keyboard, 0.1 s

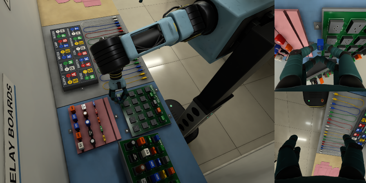R 112 501 894, 0 100 0, -83 0 -55, 112, tips 19 -66 131, 19 66 131, -19 66 131, -19 -66 131. L -13 811 436, 17 87 -47, 93 2 36, 9, tips 19 13 130, 19 -12 131, -19 -6 128, -19 4 127. Base. Camera 1684, 8 85 52, 100 -10 0

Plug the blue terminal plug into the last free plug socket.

L> d20 r2 w13 x9 thumb 0 0 1 middle 0 -1 1 ring 0 1 0
